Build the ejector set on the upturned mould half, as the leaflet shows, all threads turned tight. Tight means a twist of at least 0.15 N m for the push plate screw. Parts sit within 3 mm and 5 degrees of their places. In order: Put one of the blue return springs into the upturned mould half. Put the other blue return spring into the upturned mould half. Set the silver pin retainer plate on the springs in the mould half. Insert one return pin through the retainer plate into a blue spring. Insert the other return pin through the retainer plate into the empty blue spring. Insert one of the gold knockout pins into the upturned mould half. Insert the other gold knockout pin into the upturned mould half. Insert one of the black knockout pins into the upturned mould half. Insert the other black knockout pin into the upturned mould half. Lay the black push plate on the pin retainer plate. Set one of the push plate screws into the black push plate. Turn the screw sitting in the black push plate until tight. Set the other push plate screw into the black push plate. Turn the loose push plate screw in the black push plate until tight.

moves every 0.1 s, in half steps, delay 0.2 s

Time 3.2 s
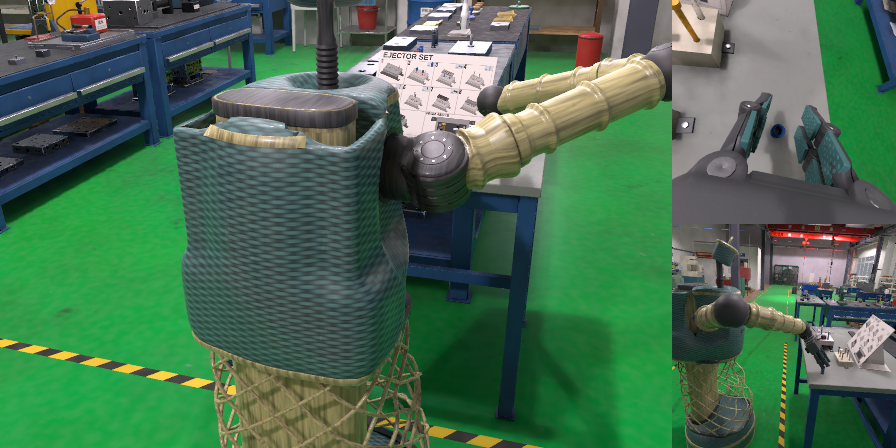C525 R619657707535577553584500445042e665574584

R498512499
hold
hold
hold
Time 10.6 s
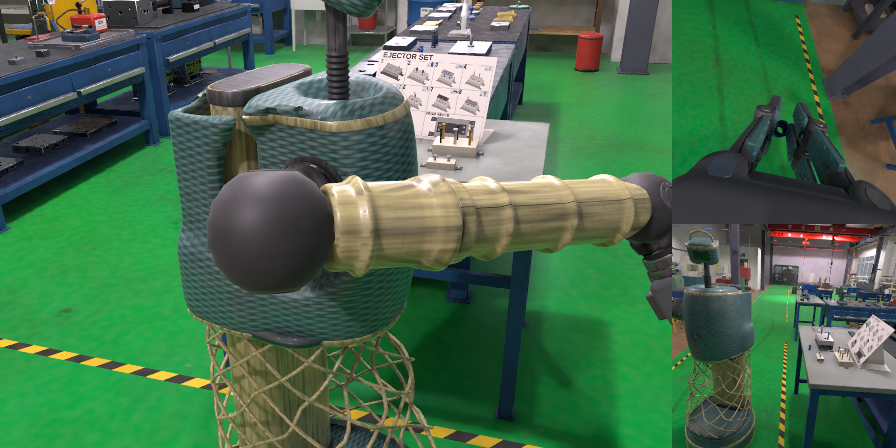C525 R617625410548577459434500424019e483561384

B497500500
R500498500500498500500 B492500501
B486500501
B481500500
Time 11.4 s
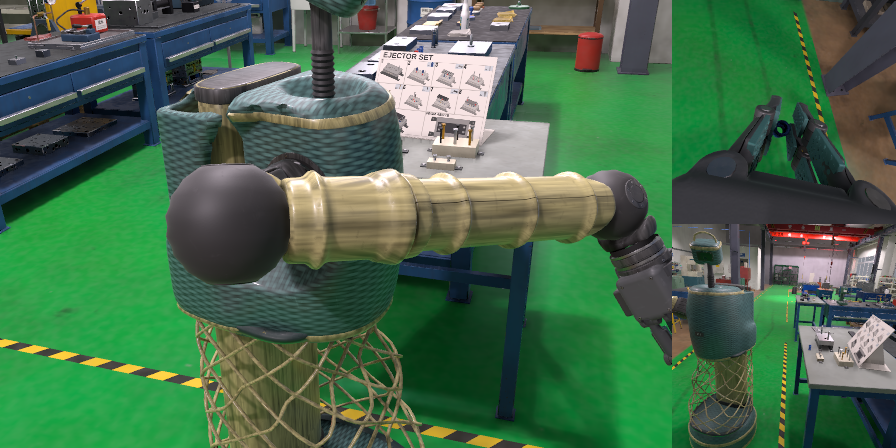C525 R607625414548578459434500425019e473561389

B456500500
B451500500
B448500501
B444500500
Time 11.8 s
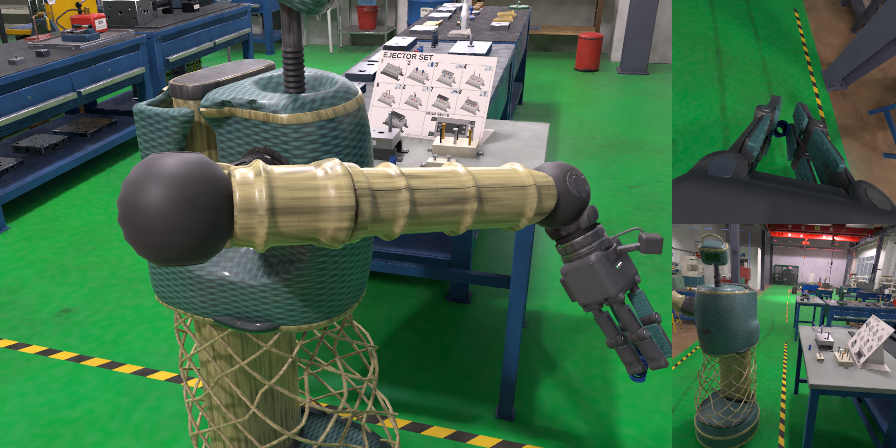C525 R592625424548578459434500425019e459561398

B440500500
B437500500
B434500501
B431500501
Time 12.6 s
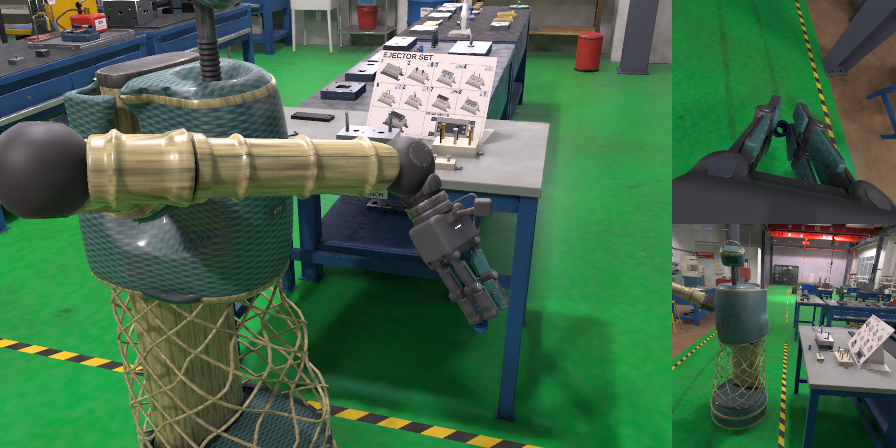C525 R546625455548577459434500425019e414561427

B426500500
B426500501
B426500501
B427500500
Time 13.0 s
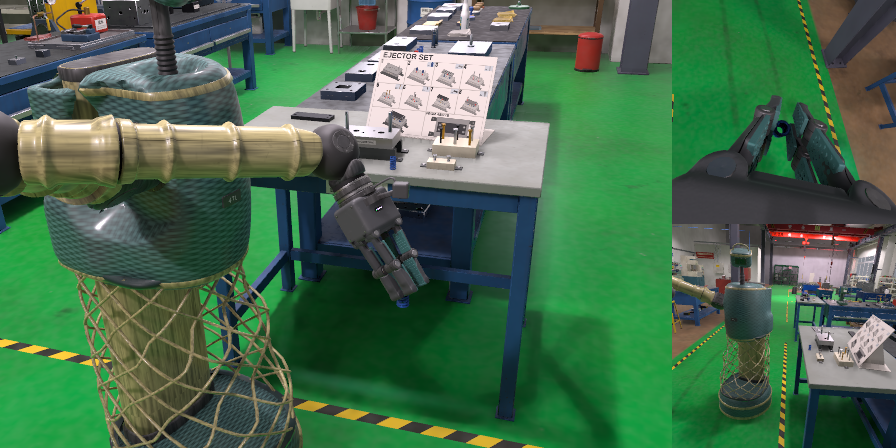C525 R519625472548578459434500424019e387561444

B428500500
B430500501
B432500501
B435500500
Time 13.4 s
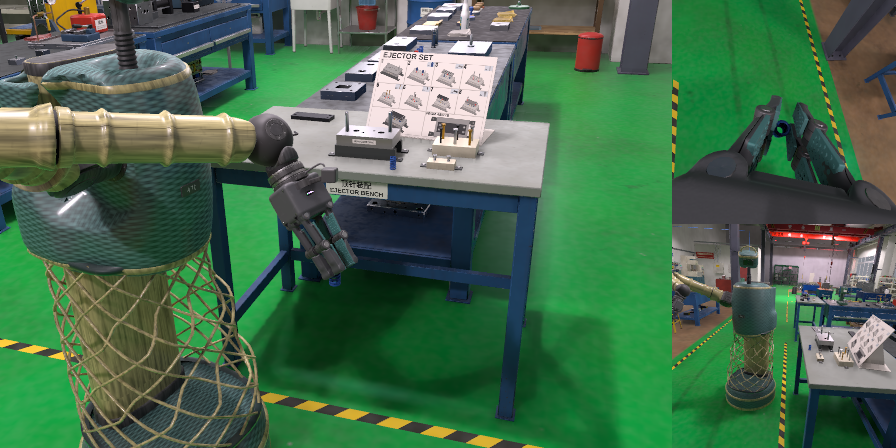C525 R492625489548578459435500424019e360561462

B438500500
B441500500
B444500500
B448500500
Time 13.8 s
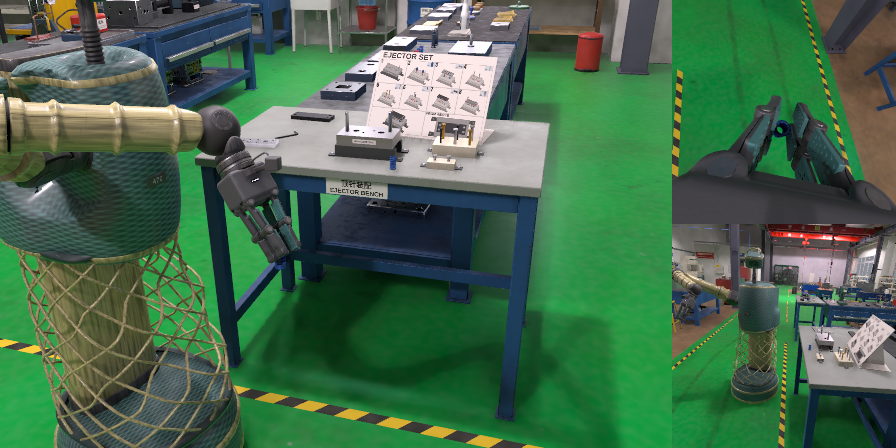C525 R469625505548577459435500424019e336561477

B452500501
B457500500
B461500500
B466500500
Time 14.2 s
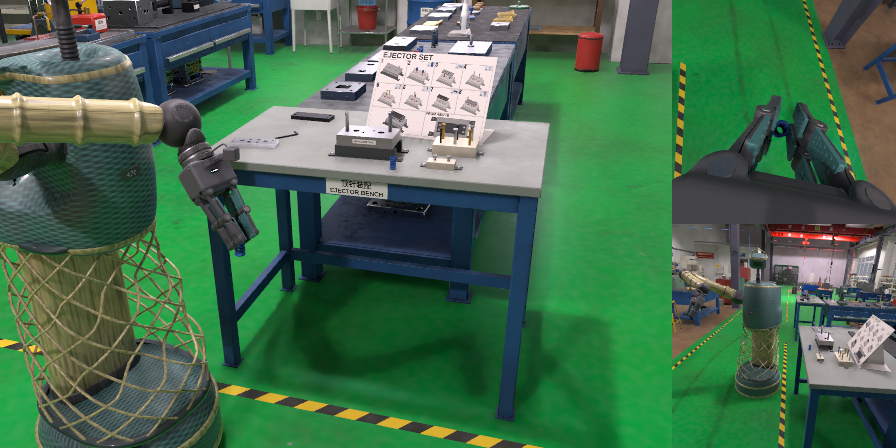C525 R450625517548577459435500424019e317561489

B471500500
B477500500
B482500500
B487500500
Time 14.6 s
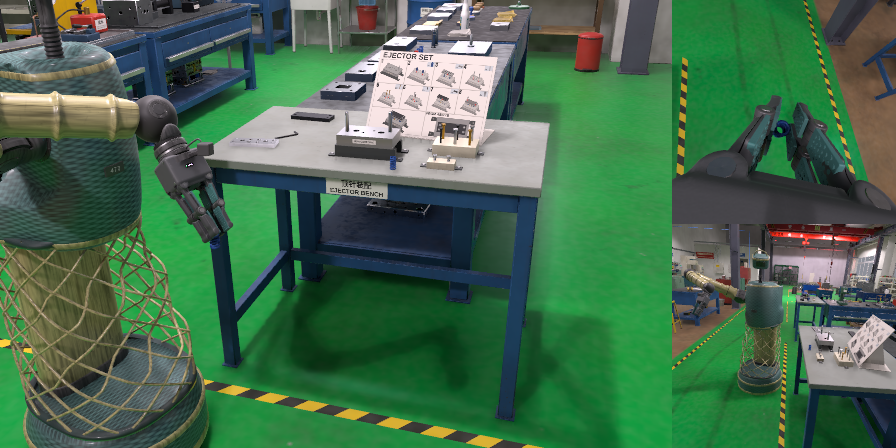C525 R438625524548577459435500424019e304561498

B492500500
B497500501
B500500506
B501500513
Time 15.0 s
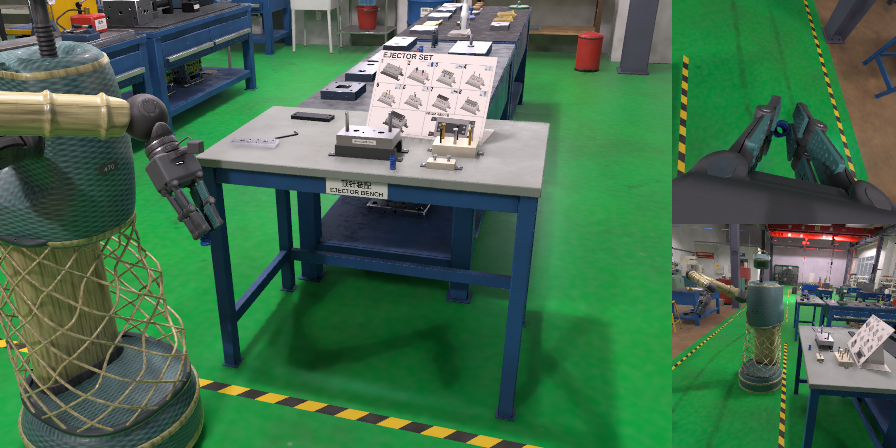C525 R434625527548577459435500424019e299561501

B501500521
R503498504 B500500529
B500500536
B500500543
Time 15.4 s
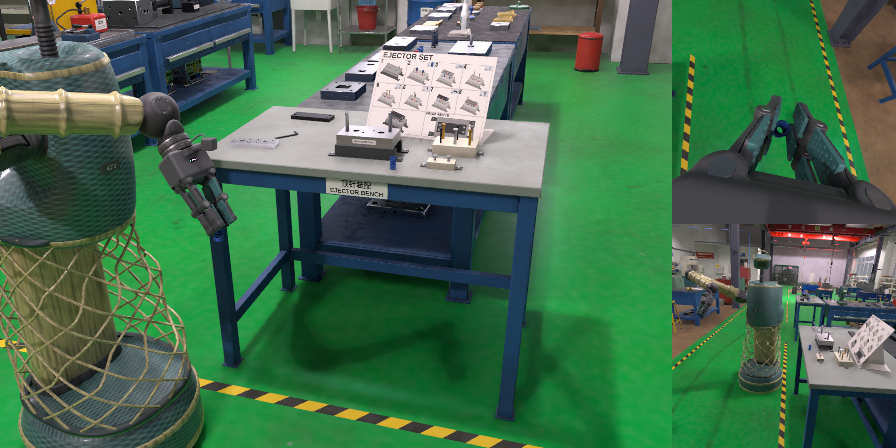C525 R442625533550578461438500421019e306561501

R501500503 B500500550
B500500556
B500500561
R501498503 B500500567
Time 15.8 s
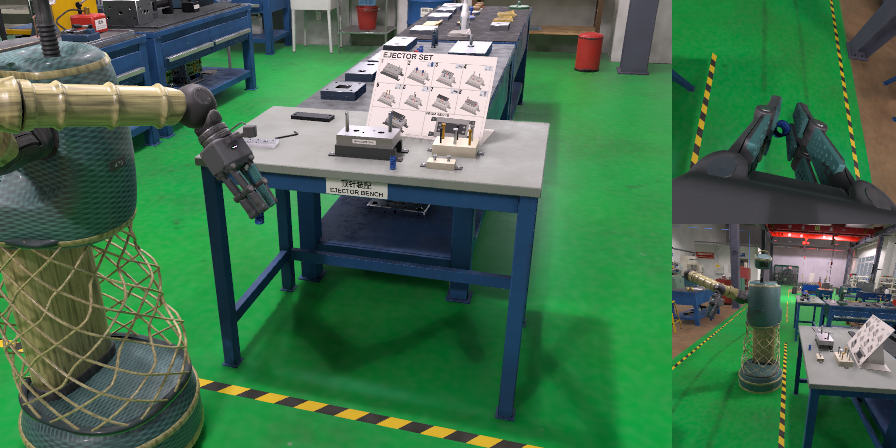C525 R460625553555578468450500414018e328561502

B500500572
R503500504 B500500575
B500500577
B500500581
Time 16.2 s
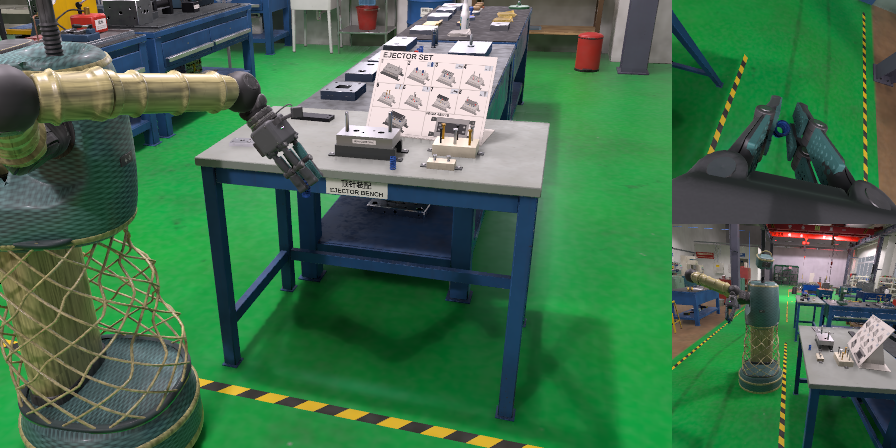C525 R482625588560578480469500405018e363561510

R499498502 B500500582
B500500584
B500500583
B500500582
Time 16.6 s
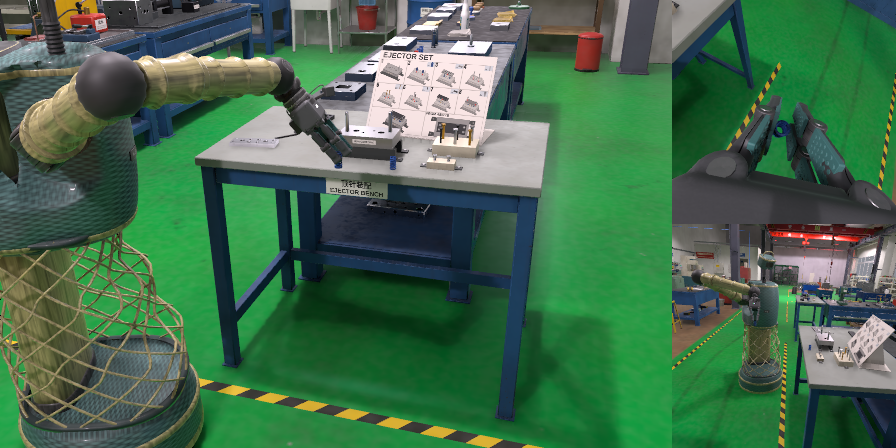C525 R499625634563578495493500400018e401561529

B500500581
B500500579
B500500577
B500500573
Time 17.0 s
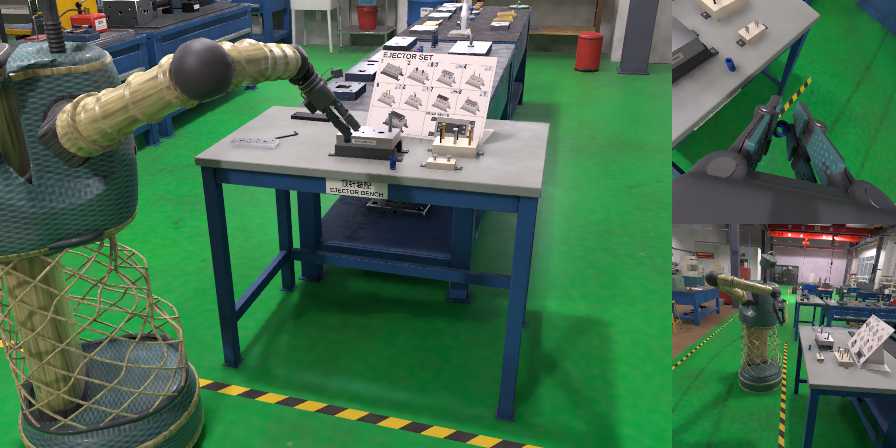C525 R503625683562578511518500402018e435561558

B500500569
B500500564
B500500558
B500500552
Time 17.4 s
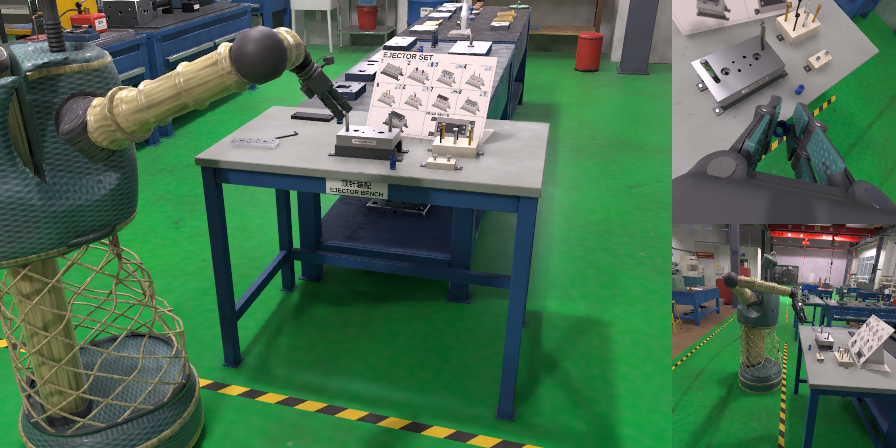C525 R497625726558578524539500408018e458561589

R499498497 B500500547
B500500540
B500500533
R499500497 B500500525
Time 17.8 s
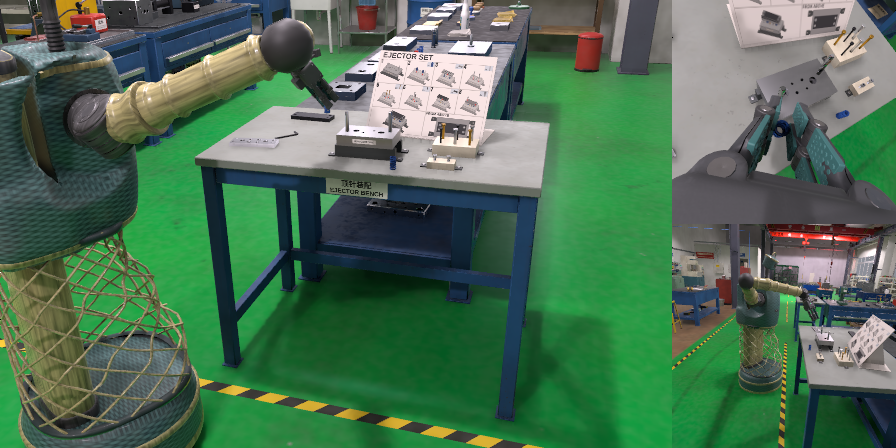C525 R488625754554578533552500415018e470561615

B500500517
R500498496 B500500510
hold
hold
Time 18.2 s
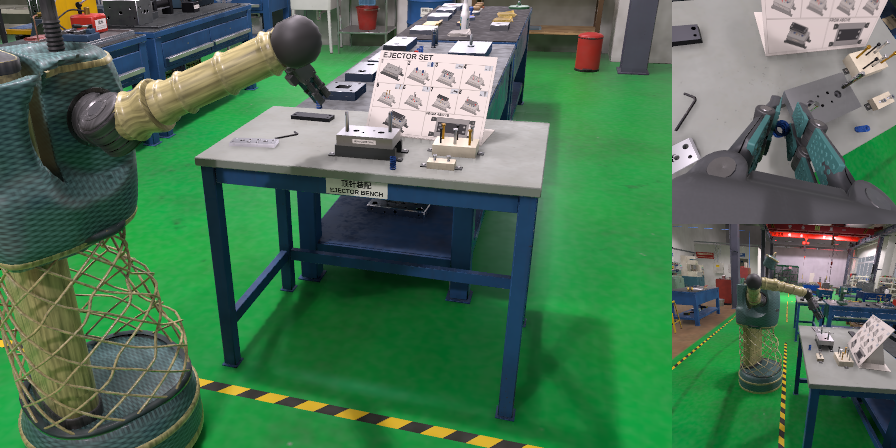C525 R482625766551578537558500419018e475561628

R499500502
R499500502
hold
hold
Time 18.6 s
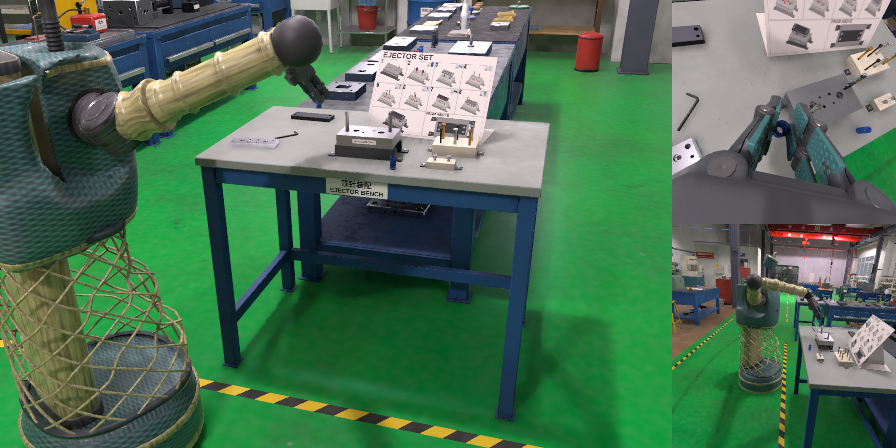C525 R482625767551578537558500419018e475561629

R517496497500504500500
R540492495500512500500
R571486493500530500500
R592484490500546500500
R602486488498552499500
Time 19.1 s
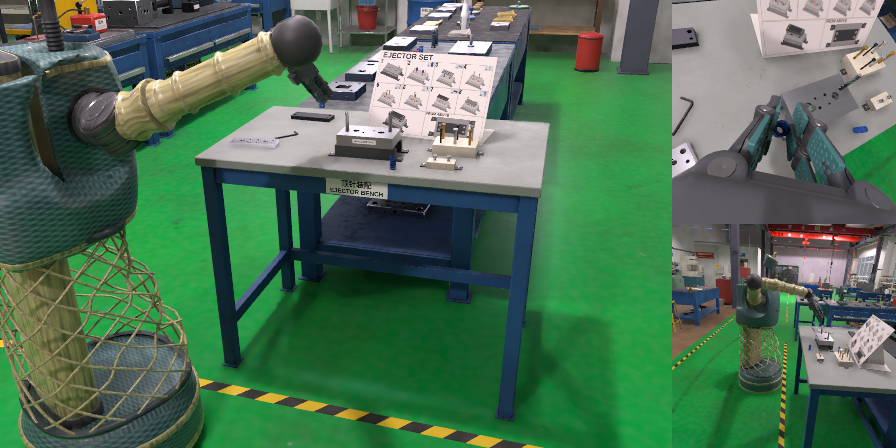C525 R486624766553578535555500416018e475561629

R596492487499550497500
R570504490499536497500
R540514495499518497500
R516510499
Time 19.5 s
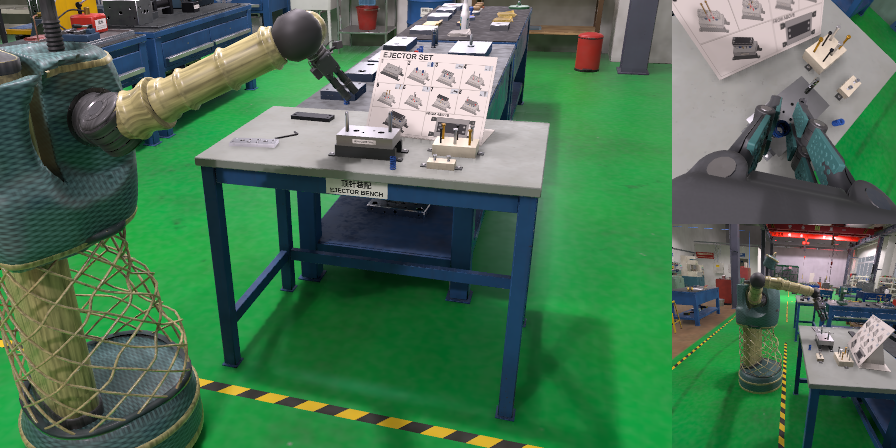C525 R509622763561578512519500402018e475559638

R504502500
hold
hold
R497500501
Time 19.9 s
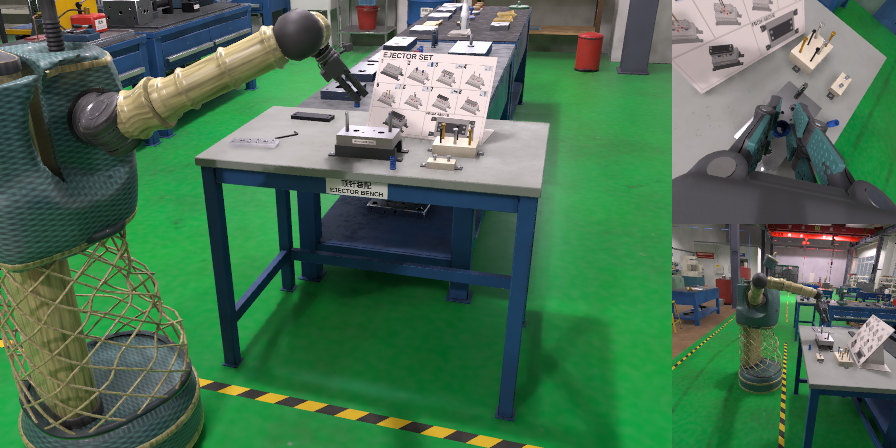C525 R512624763563577509515500401018e475559639

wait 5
R499498502
hold
R499498502500502500500
hold
hold
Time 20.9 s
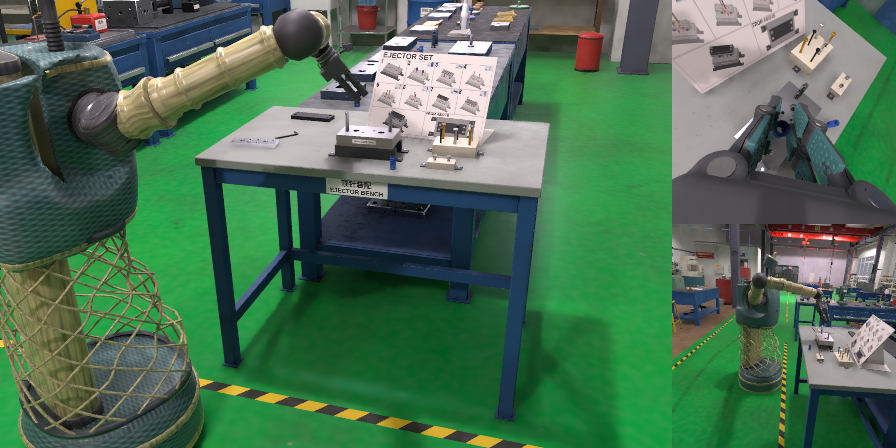C525 R512624763563577509515500401018e475559639

R497510501
R496524503502500501500
R496542504
R496554504504500502500e512528504
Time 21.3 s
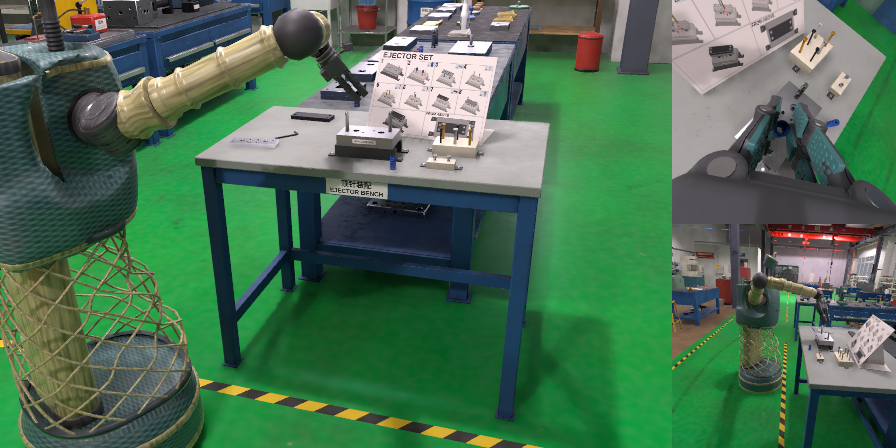C525 R512624763563577509514500401018e475559640

R496556503
R499552502
R497540501
R497526501
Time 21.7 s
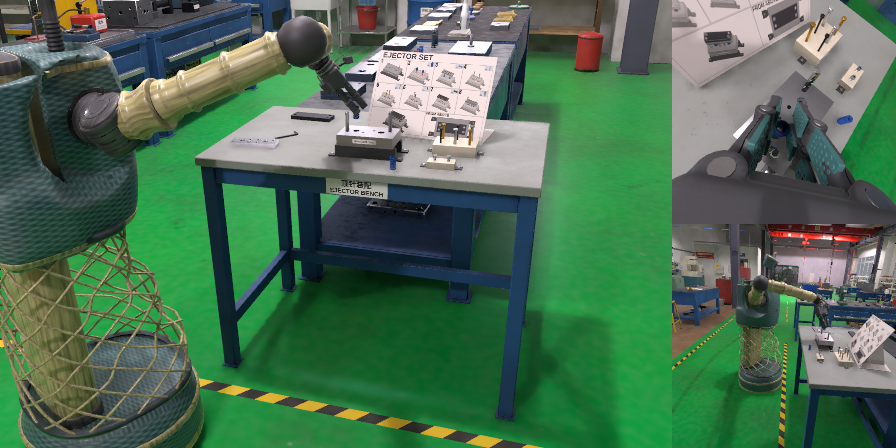C525 R512635764562578510514502401018e477564641

R498512499
hold
hold
hold
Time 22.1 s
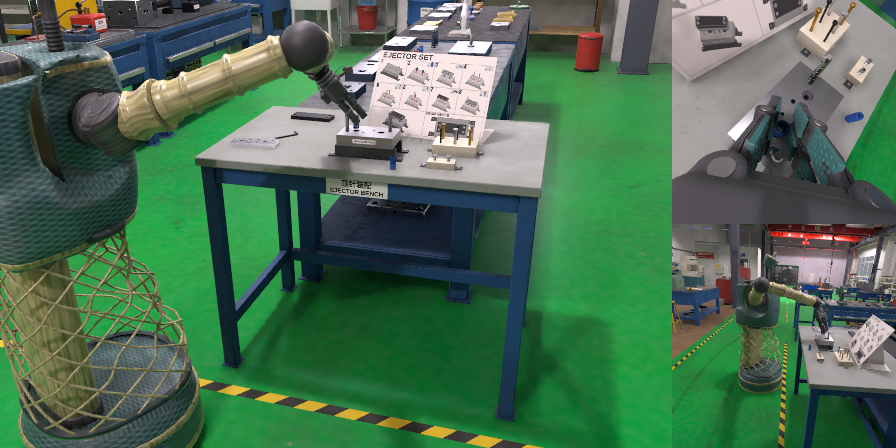C525 R512642764562578510514502401018e478566642

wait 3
R499502502
R499506502498498499500
R497510501
R497510501
R500510500
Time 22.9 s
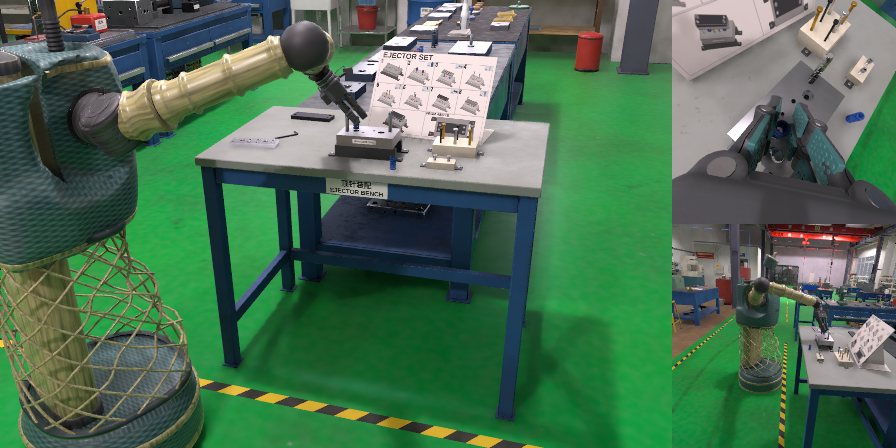C525 R512642764562578510515502401018e478566642

R500510500
R498510499
R497510501
hold
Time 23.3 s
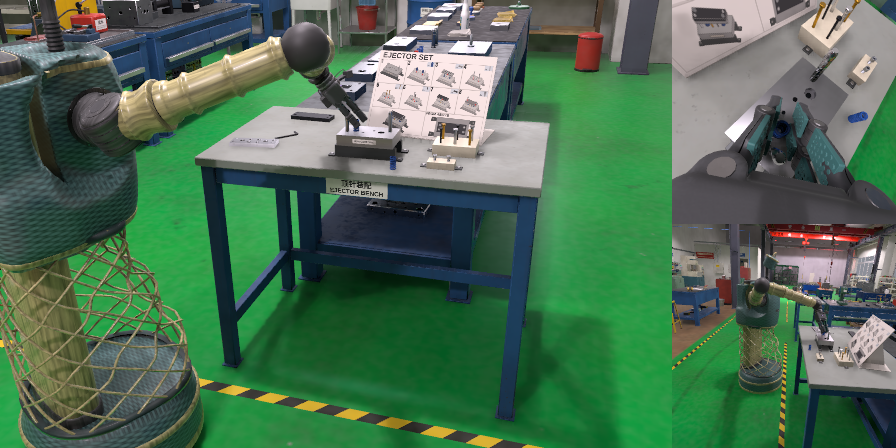C525 R512645764562578510515501401018e479567642

R500498500
R500498500
hold
hold
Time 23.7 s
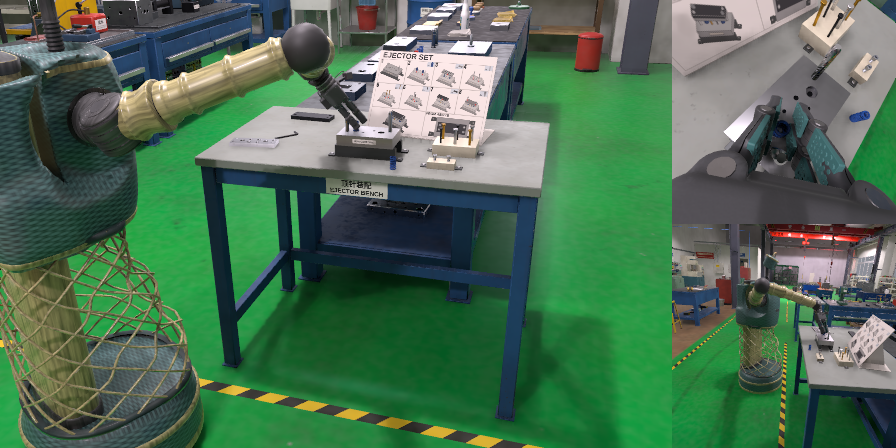C525 R511646764562578510515501401018e479568643

hold
hold
R499500502500500500538
hold
hold
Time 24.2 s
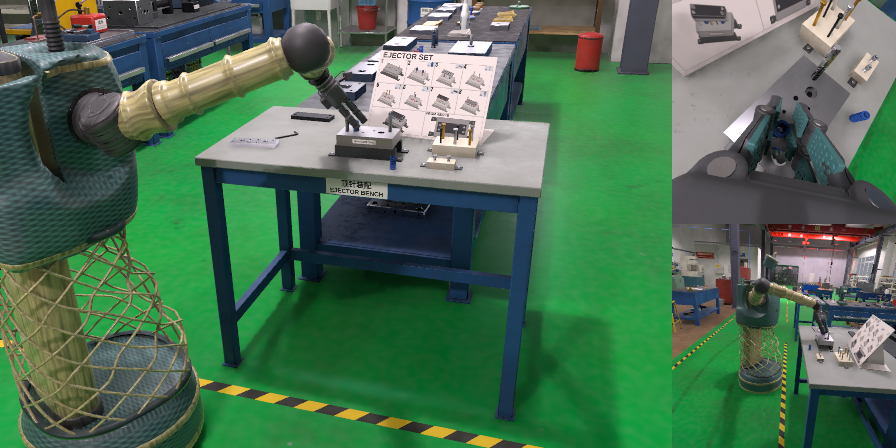C525 R512646764562578510515501401019e479567643

hold
R498498499
R498484499
R500466500
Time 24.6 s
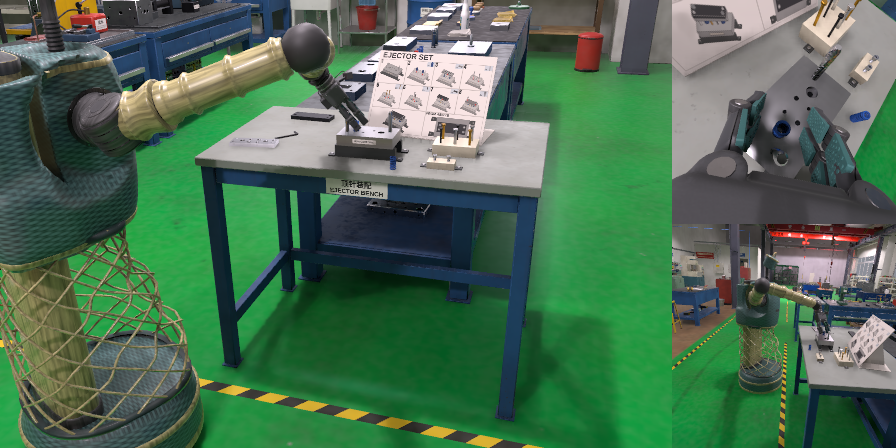C525 R511646764562578510515501401057e479567643

R499450502
R500442500
R508444488500502500500
R519452471
